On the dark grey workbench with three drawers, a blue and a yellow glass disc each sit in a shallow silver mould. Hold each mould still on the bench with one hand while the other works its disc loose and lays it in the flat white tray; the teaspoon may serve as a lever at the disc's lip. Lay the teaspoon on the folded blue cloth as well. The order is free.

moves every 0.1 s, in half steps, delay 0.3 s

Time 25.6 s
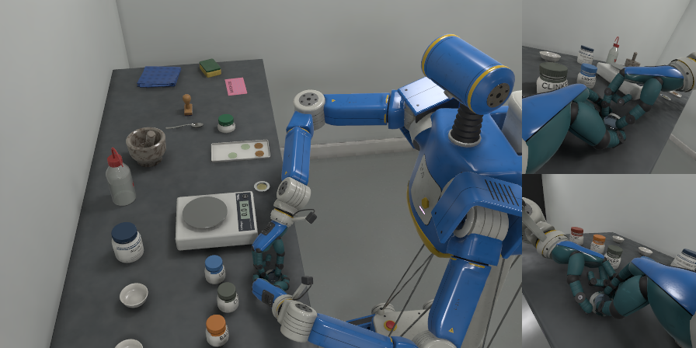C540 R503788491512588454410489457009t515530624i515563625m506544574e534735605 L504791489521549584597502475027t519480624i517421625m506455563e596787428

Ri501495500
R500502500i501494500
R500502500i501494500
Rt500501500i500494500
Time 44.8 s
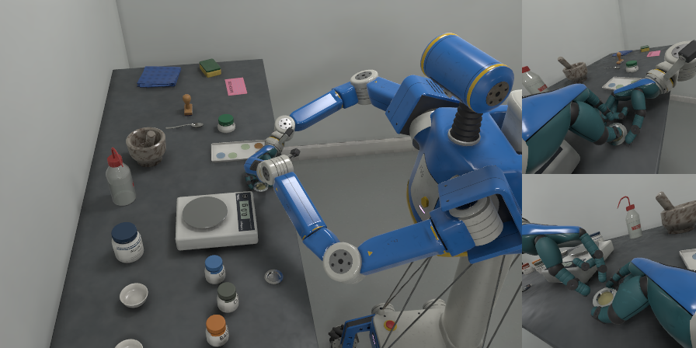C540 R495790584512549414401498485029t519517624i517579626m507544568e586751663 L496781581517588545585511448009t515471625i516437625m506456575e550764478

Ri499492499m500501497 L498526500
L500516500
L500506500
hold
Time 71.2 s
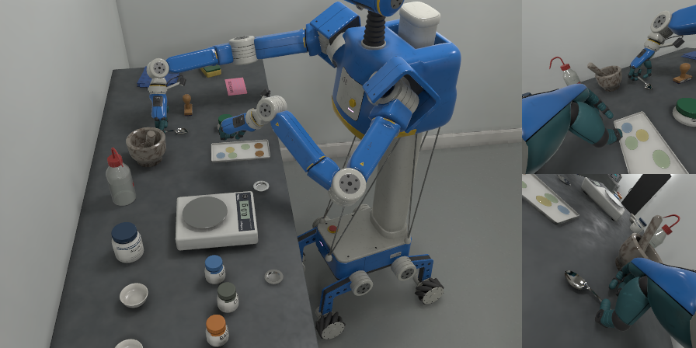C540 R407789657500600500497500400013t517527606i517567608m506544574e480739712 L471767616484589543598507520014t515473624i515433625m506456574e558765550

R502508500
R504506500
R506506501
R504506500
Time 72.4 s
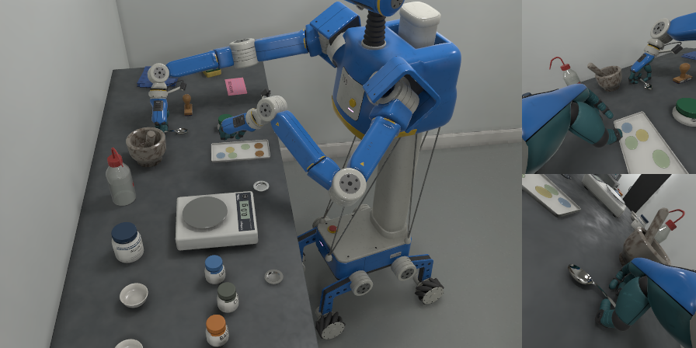C540 R407794657500600500496500400013t517527606i517567607m506544574e480741710 L471767616484589543598507520014t515473624i515433625m506456574e558765550

hold
Rt500501500i500499501
Rt500505500i500495500
hold
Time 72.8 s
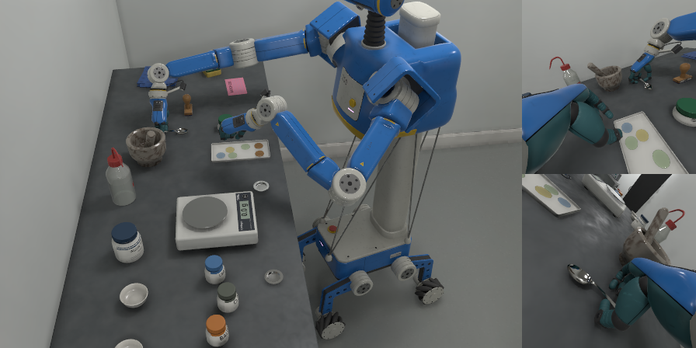C540 R407794657500600500496500400014t518526606i517567607m506544574e480741710 L471767616484589543598507520014t515473624i515433625m506456574e558765550

Rt500504500i501495500
Ri501495500
Rt500502500i501495500
Rt500502500i500495500
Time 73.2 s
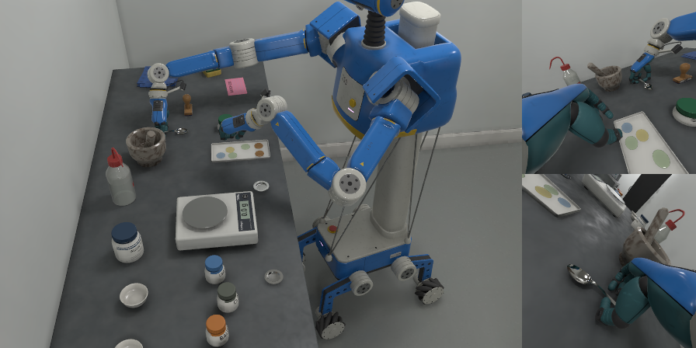C540 R407794657500600500496500400007t518531607i518562608m506544574e480740710 L471767616484589543598507520014t515473624i515433625m506456574e558765550

Rt500503500i500495500
Rt500503500i500495500
Rt500503500i501495500
Rt500500499i500499500
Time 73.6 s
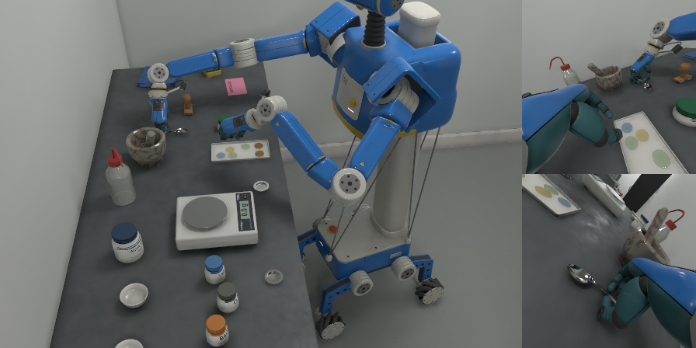C540 R407794657500600500496500400001t518534607i519556608m506544574e480740710 L471767616484589543598507520014t515473624i515433625m506456574e558765550

Rt500501498i500498498m500500499
R506500501t501504497i501496497m500500497
Rt501507496i501494496
R504498502t501506497i501495497m500500497
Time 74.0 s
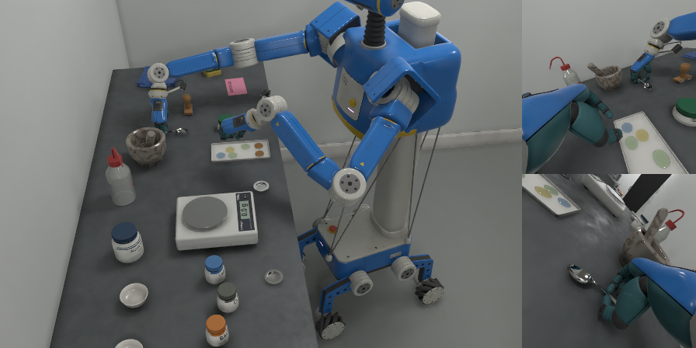C540 R407794657500600500496500400000t517534607i519554608m506544574e480740710 L471767616484589543598507520014t515473624i515433625m506456574e558765550

Rt501507498i501494498m500500497
R504498500m500500497
Rm500500497
Rt500505498i501495497m500500497
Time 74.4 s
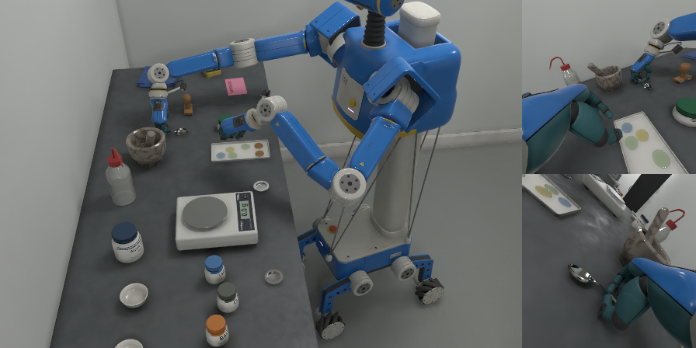C540 R407794657500600500496500400000t518536605i519553607m507544570e480741711 L471767616484589543598507520014t515473624i515433625m506456574e558765550

R504498500t500505498i501495498m500500497
Rm500500497
Rt500506498m500500497
R504500500t500507497m500501498
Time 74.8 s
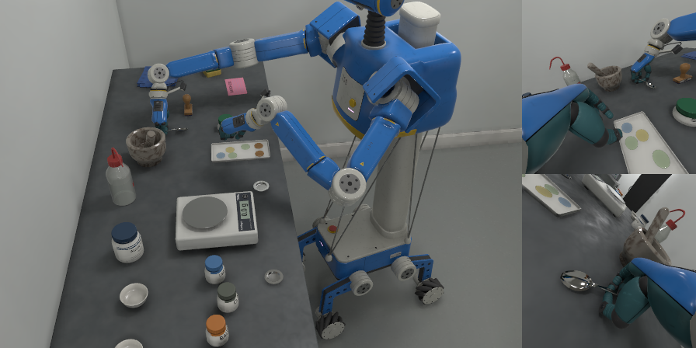C540 R407794657500600500496500400000t518539605i520549606m507544566e480741711 L471767616484589543598507520014t515473624i515433625m506456574e558765550

hold
hold
R504498500t501506497
Rt500500499i499502499m500500503
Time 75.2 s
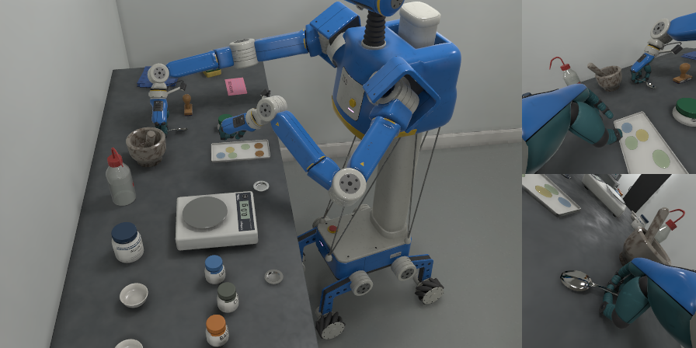C540 R407794657500600500496500400000t518539606i520549607m507544563e480741710 L471767616484589543598507520014t515473624i515433625m506456574e558765550

Rt499491501i498514501m500500506
R504496500t499484502i498522502m500499510
Rt499485502i497520501
Rt500488501i497516500m499500505
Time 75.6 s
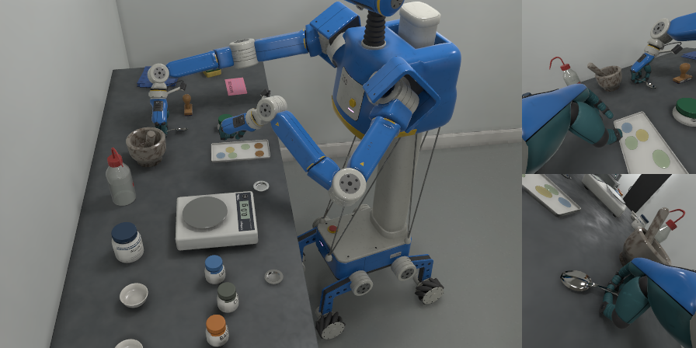C540 R407794657500600500496500400000t517539605i520551606m507544565e480741710 L471767616484589543598507520014t515473624i515433625m506456574e558765550

Rt500491501i497510500
Rt500493499i498507500m500500501
Rt500498499i499503500
Rt500506498i500495499m500500499
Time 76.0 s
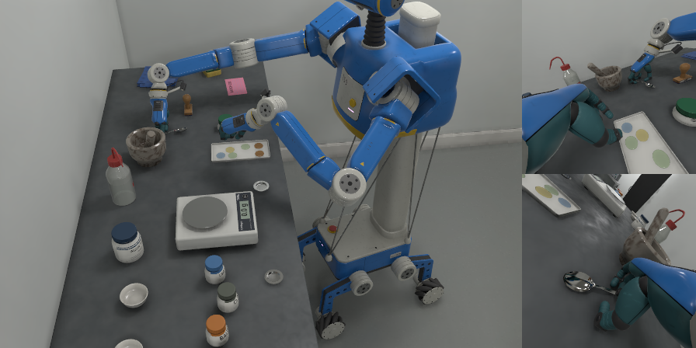C540 R407794657500600500496500400024t517521607i516576607m506544574e480741710 L471767616484589543598507520014t515473624i515433625m506456574e558765550

Rt501514497i502487497m500500497
Rt501520495i503481494
Rt501516495i502485495m500500497
Rt499490503i498507504m500500502
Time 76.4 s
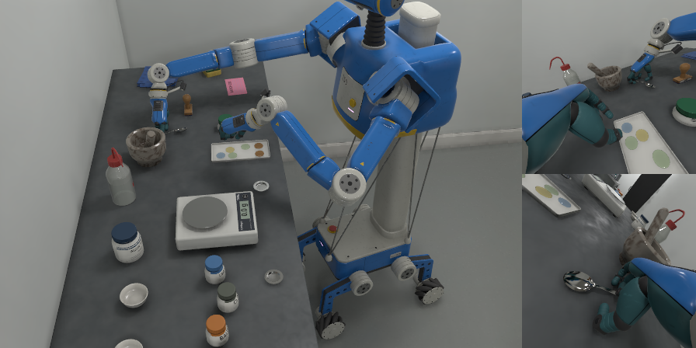C540 R407794657500600500496500400023t517522606i516575606m506544574e480741710 L471767616484589543598507520014t515473624i515433625m506456574e558765550

Ri498512506m500500502
Ri498511504
Rm500500501
Ri499503501m500500501
